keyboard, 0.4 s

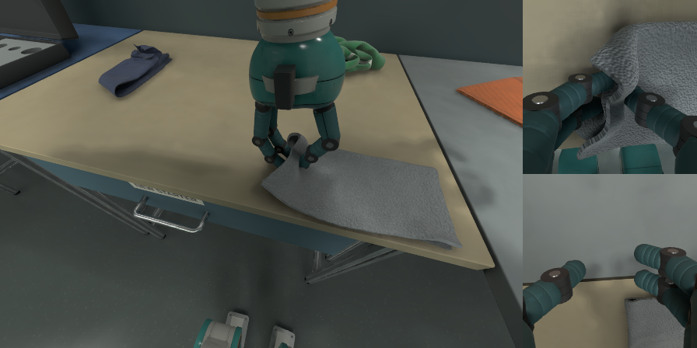R 391 93 150, 0 100 0, -29 0 -96, 38, tips 0 -28 145, 12 27 147, -12 27 146. L 45 191 171, 12 99 -4, 94 -13 -33, 9, tips 0 18 146, 12 -5 148, -12 -12 148. Base. Head 15 54. Camera 372, 0 81 59, 100 0 0

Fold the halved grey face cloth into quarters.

L> d7 r14 s3 x9 thumb 0 -20 -10 index 0 13 -8 middle 0 15 -8
